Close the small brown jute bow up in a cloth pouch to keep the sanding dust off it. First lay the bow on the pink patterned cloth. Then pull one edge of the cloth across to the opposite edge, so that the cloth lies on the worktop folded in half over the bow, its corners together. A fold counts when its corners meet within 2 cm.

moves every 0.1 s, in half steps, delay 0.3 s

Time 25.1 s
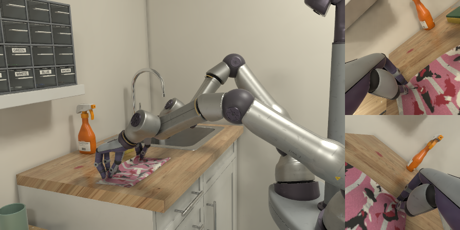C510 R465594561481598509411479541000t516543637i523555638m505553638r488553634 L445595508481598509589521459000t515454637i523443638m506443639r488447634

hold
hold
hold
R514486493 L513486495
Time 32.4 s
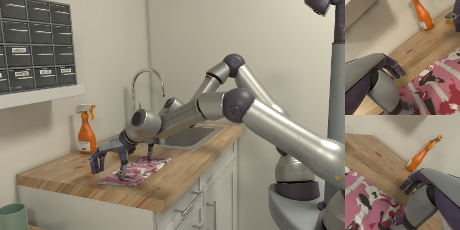C510 R464594562481598509411479540076t516505637i527598638m505596638r484599634 L445594509481598508589520459075t516494637i527403638m506402638r484402634

R491490503t500501500 L491488505
R496484501 L496484501
R509470497 L507472496
R522454490 L520458491
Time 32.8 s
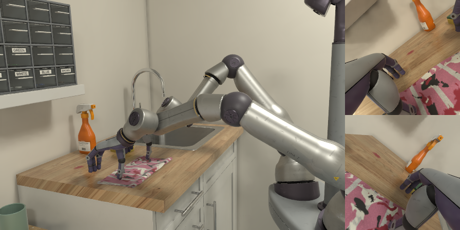C510 R462593563481598508411480541080t516502637i527599638m505599638r484599634 L443593510482598508589520459079t516496637i527401638m506401638r484401634

R544444481 L540446482
R565438473499500498500 L558440472
R578442475497500492500 L568442464498500494500
R585450482495500485500 L568448458495500485500
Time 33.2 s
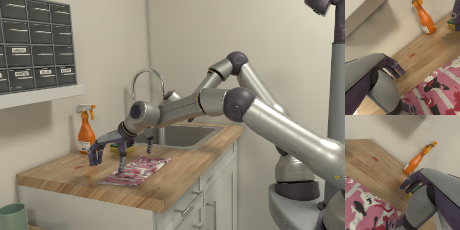C510 R465585562481598508411479541079t516503637i527599638m506599638r484599634 L446586509481598508589520459079t516496637i527401638m506401638r484401634

R580458487492498482500 L561458456491498480500
R570468493491498480500 L551468459491498480500
R558476495494498481500 L541474467492500482500
R545482495494498483500 L531480474492500484500
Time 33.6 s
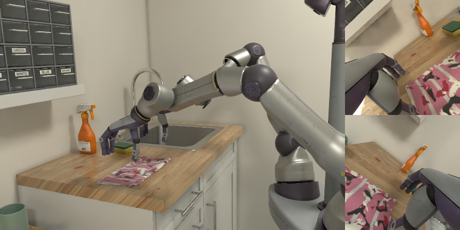C510 R482573557487599506410486541079t516503637i527599638m505599638r484600634 L460574501487599506590514459079t516496637i527401638m506401638r484401634

R527490497 L518490485
L505496496499500496500
R500500500499500498500
L500502500
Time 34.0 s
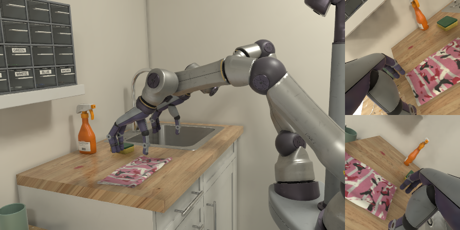C510 R494569556499600500408499540079t516503637i527599638m506599638r484600634 L468569494499600500591501460079t516496637i527401638m505401638r484401634

hold
hold
hold
hold
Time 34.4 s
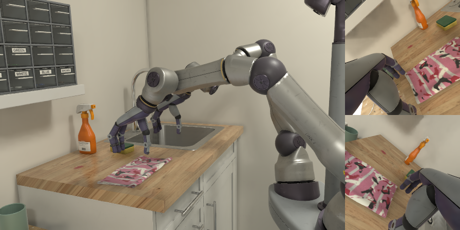C510 R494568556500600500408500540079t516503637i527599638m505599638r484600634 L469569493500600500591500459079t516496637i527401638m505401638r484401634

hold
hold
hold
hold
